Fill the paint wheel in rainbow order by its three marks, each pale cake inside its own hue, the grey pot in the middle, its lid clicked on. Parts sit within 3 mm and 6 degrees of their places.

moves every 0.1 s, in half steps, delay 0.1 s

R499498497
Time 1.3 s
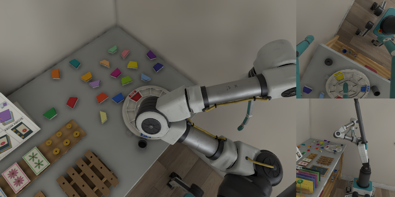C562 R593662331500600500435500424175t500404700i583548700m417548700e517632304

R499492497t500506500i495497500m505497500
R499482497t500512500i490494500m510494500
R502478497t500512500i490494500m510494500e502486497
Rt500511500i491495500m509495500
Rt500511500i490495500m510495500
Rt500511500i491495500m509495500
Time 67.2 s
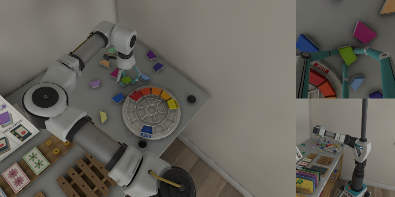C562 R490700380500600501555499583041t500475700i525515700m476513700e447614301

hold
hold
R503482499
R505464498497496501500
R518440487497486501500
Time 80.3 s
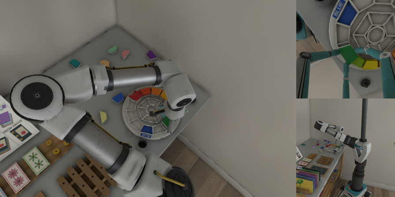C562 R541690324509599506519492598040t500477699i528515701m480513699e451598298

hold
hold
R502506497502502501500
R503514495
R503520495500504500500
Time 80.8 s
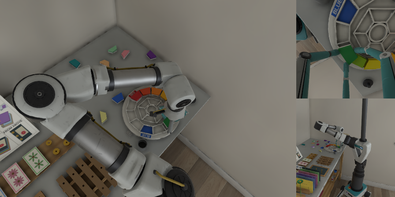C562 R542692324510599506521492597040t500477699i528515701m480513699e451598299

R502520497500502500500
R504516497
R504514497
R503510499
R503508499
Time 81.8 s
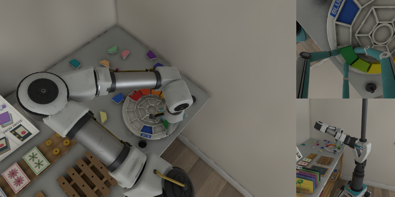C562 R542696323510599506522492597040t500477699i527516701m479512700e452599300

Rt500496501m499499500
Rt500498501i496498499
Rt500501500i501500500m501501500
R502500497t500499500i501501500m500502500
R504498497t500498500i501501500m499502500
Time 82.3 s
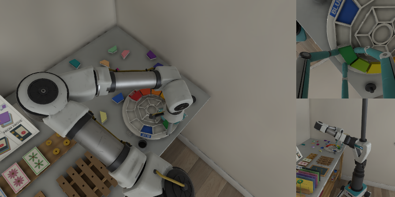C562 R542696323510599506522492597041t500476699i528516701m478511700e451599300

R503486499t500497500i502501500m498502500
R501466498t500496500i502501500m497502500
R485448510500496500500t500491500i505503499m492505499
R458442527500492500500i503501499m494504499
R424452549499486502500i500500499m496503500
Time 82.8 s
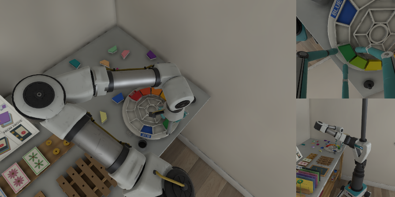C562 R539690325510599506520492598057t500467699i533519700m470516699e449598295

R397470566501484503500
R379486577500482504500
R371496584500482504500
R367498586500480504500
R369498587502480505500i499500500e485510462
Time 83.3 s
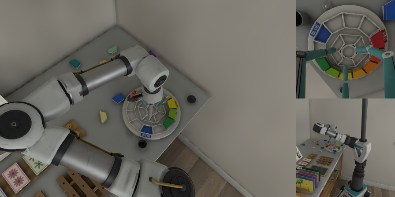C562 R517686339508599507510493599057t500466699i531518700m469517700e442600282

R367498586501480507500
R370498585501480507500
R370498585500480504500
R370498585500480504500
R368498585500480504500
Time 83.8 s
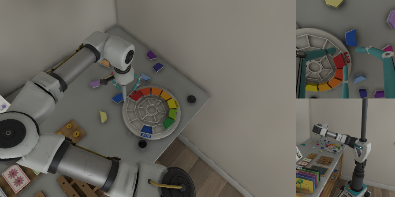C562 R486687360504600507494494600057t500466699i531518700m469517700e440604277

R369496587501480507500e505514532
R369498587501480507500e510512544
R369496587501482507500e513514551
R370498585501482507500e515520559
R370496585500482504500e520526571
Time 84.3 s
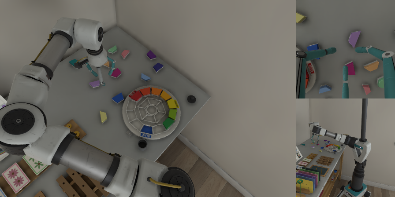C562 R458686378500600506480494598057t500466699i531518700m469517700e441606286

R371498584500480504500e526530581
R373496585500480504500e536530591
R380502580501482507500
R391510572501484507500
R411520558501486507500
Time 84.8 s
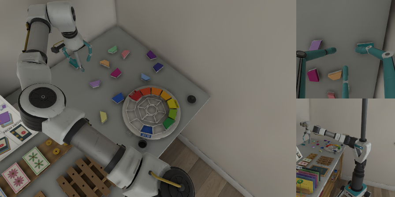C562 R433687394497600505469495595057t500466699i531518700m469517700e446611299

R434532545500488504500
R456534530501490503500
R477534517501494503500
R491524504
R501512498
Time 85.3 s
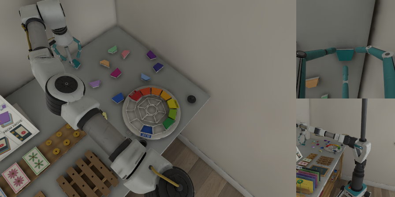C562 R420694403495600504462495592057t500466699i531518700m469517700e454620314

hold
hold
hold
R505508496
R506518494
R506524494
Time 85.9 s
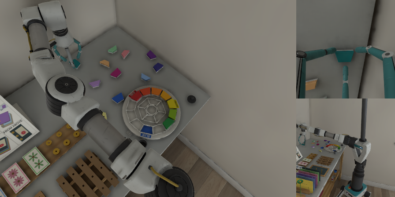C562 R420695403495600504462494592057t500466699i531518700m469517700e454621313

R506522494
R505512496
hold
R504500497
hold
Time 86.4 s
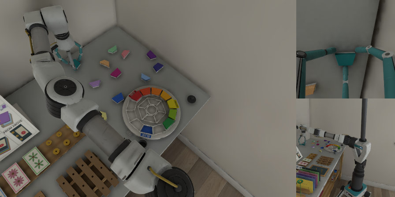C562 R420700402495600504462494592057t500466699i531518700m469517700e453623313

hold
hold
Rt500504501i495497500m505497500
hold
Rt500505500i495497500m505497500
Rt500506500i495497500m505497500
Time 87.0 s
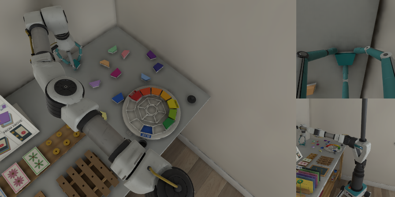C562 R420700403495600504462494592048t500469700i526515700m474515700e453623313

Rt500506500i495497500m506497500
Rt500506499i494497499m507497499
Rt500508498i493497498m508496498
Rt500508498i492497498
Ri492499498m507495498
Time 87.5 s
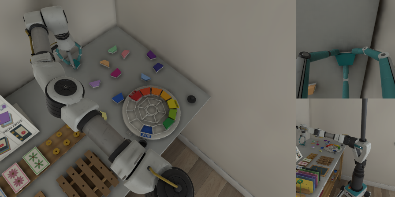C562 R420700403495600504462494592040t500476699i522511699m475516701e453623313

Ri493501499
Rt500503500i494502500m507495499
hold
hold
hold
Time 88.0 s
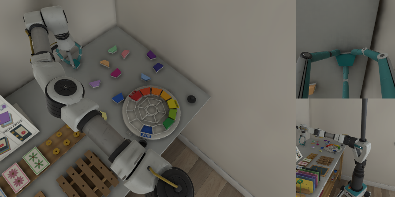C562 R420700403495600504462494592038t500478700i520512700m473516701e453623313

hold
hold
R506498494
hold
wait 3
R505482496
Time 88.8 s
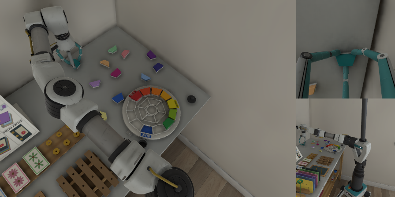C562 R421700402495600504462494592038t500478700i520512700m473516701e453623312

R506464494502498501500
R518440485502492501500
R535426469500486500500e492450473
R567432446500478500500
R596446426500474500500
